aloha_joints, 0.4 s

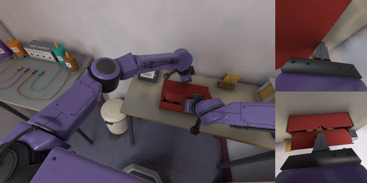R joints 129 36 41 132 -114 -56 113, 482 -110 109, 61 14 -78, -23 97 -1, 0. L joints 90 -2 74 48 -62 -61 -6, 651 -96 69, 28 -34 -90, 93 34 16, 0. Torso joints 692. Base. Camera 118 22 618, 56 18 -81, 30 -95 0
[1.569, -0.042, 1.296, 0.839, -1.084, -1.064, -0.108, 0.00, 2.256, 0.622, 0.720, 2.302, -1.985, -0.981, 1.978, 0.00, 0.692, 0.000, 0.000, 0.000]

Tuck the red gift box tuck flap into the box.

[1.565, -0.046, 1.297, 0.833, -1.081, -1.067, -0.110, 0.00, 2.175, 0.610, 0.704, 2.298, -2.093, -1.005, 2.062, 0.00, 0.692, 0.000, 0.000, 0.000]
